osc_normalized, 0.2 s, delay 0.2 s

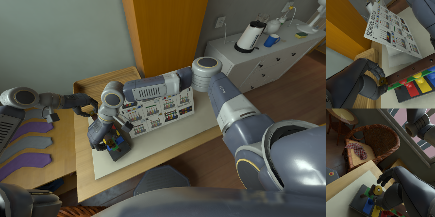R 295 179 191, 0 0 -100, -50 86 0, 34, tips 15 22 125, 24 71 126, 7 71 125, -10 40 66, -22 39 60. L 460 270 189, 0 0 -100, -58 82 0, 19, tips 17 -30 124, 24 -63 125, 6 -64 125, -10 -43 56, -22 -42 51. Base. Head -11 57. Camera 102 -11 689, 53 -11 -84, -20 -98 0

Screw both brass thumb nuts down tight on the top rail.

[0.000, 0.000, 0.000, 0.000, 0.000, 0.000, 0.28, 0.000, 0.000, 0.000, 0.000, 0.000, 0.000, 0.000, 0.000, 0.000, 0.000, 0.000, 0.000, 0.000, 0.000, 0.000, -0.001, -0.001, 0.000, 0.004, -0.001, -0.171, 0.93, 0.000, 0.000, 0.000, 0.000, 0.000, 0.000, 0.000, 0.000, 0.000, 0.000, 0.000, 0.000, 0.000, 0.000, 0.000, 0.000, 0.000, 0.000, 0.000, 0.000]
